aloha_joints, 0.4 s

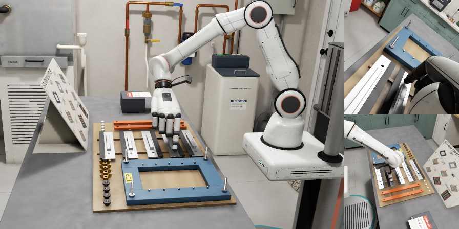R joints 18 20 108 14 83 -151, 515 -21 38, -1 0 -100, -1 100 0, 97, tips 22 -14 176, 22 147 177, 9 62 106, -14 57 94, -30 55 85. Torso joints 475. Base. Camera 796 1361 645, -19 -92 -34, -98 18 5
[0.314, 0.350, 1.893, 0.238, 1.449, -2.637, 0.71, 0.022, -0.014, 0.176, 0.022, 0.147, 0.177, 0.009, 0.062, 0.106, -0.014, 0.057, 0.094, -0.030, 0.055, 0.085, 0.475, 0.000, 0.000, 0.000]

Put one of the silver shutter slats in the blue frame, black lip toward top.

[0.315, 0.356, 1.898, 0.246, 1.437, -2.643, 0.71, 0.021, -0.014, 0.176, 0.022, 0.146, 0.177, 0.009, 0.062, 0.106, -0.015, 0.057, 0.094, -0.030, 0.055, 0.085, 0.475, 0.000, 0.000, 0.000]
